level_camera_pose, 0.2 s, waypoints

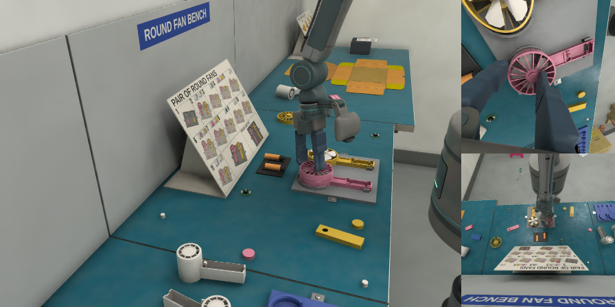R 220 533 942, 13 97 -19, 55 -23 -80, 52. Base. Camera 594, -1 46 89, 100 3 0
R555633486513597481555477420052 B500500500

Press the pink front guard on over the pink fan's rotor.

R555635485512597481555477420045
